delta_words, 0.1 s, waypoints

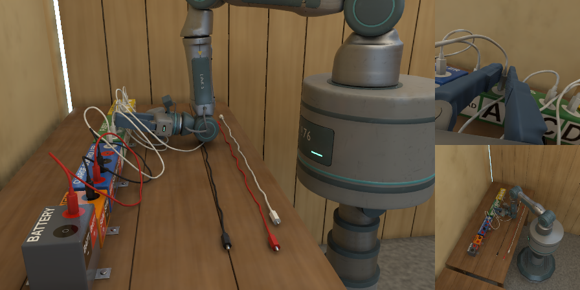R -278 284 1015, -96 -18 -23, -24 1 97, 11. Base. Camera 1160, 0 34 94, 100 0 0

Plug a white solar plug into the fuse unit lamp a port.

R right 2 down 15 tipright 2 close 11 B500500500
